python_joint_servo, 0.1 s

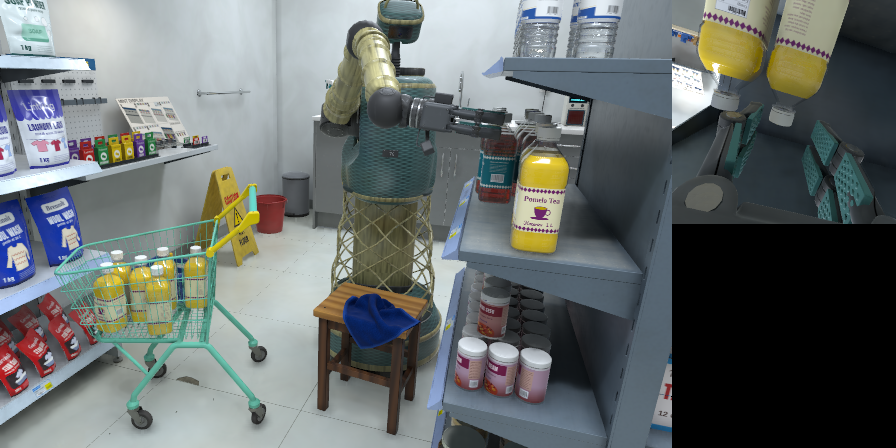R joints 126 -13 1 60 -79 68 66, 998 194 1109, 22 97 -10, -98 22 0, 55. Torso joints 491. Base. Camera 2030 -36 1195, -95 -9 -29, -10 99 2
arm.servo_j([2.193, -0.233, 0.022, 1.044, -1.382, 1.193, 1.148])
arm.gripper.move(0.055)
torso.move(0.491)
base.move(0.000, 0.000, 0.000)

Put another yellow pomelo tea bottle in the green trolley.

arm.servo_j([2.169, -0.232, 0.081, 0.994, -1.416, 1.126, 1.160])
